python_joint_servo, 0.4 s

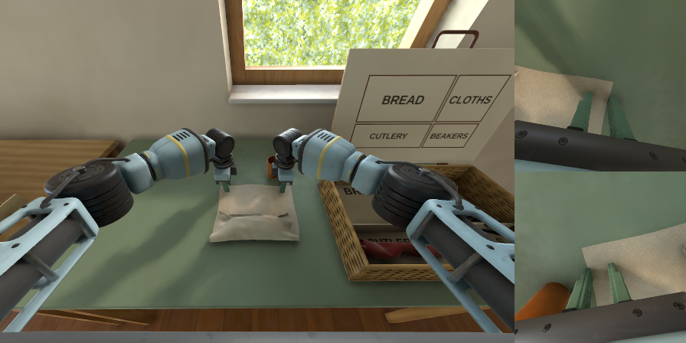R joints 101 10 -88 53 79 -82 -47, 622 -94 15, -1 0 -100, -100 0 1, 24. L joints 102 13 -90 54 81 -80 -47, 628 119 13, 1 1 -100, 100 2 1, 24. Torso joints 420. Base. Head 0 45. Camera 189 0 530, 71 0 -70, 0 -100 0
right.servo_j([1.770, 0.175, -1.535, 0.923, 1.386, -1.429, -0.818])
right.gripper.move(0.024)
left.servo_j([1.788, 0.227, -1.577, 0.950, 1.413, -1.398, -0.815])
left.gripper.move(0.024)
torso.move(0.420)
base.move(0.000, 0.000, 0.000)
head.move(0.002, 0.782)

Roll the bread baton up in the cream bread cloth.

right.servo_j([1.761, 0.165, -1.535, 0.898, 1.382, -1.419, -0.831])
right.gripper.move(0.017)
left.servo_j([1.780, 0.221, -1.577, 0.934, 1.410, -1.391, -0.824])
left.gripper.move(0.017)
head.move(0.002, 0.784)
